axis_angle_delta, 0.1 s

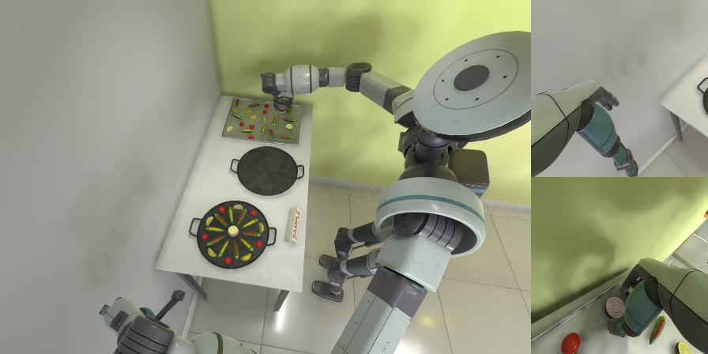R 672 -600 890, 7 -10 -99, -74 -67 1, 41, tips 21 16 153, 21 100 155, 9 54 93. L 638 659 1150, 0 0 -100, -100 0 0, 119, tips 21 13 152, 30 -130 154, 6 -130 154. Base. Camera 333 611 1925, 19 -54 -82, -93 -37 3

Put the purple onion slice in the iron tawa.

right position: 0.0 0.0 -0.7; rotation: -0.74 -0.67 0.05 0.1; gripper: 4.0; thumb: 0.1 0.0 0.0; index: 0.0 0.0 0.0; middle: 0.0 0.0 0.0
left position: 0.0 0.0 0.0
base: 0.0 0.0 0.0
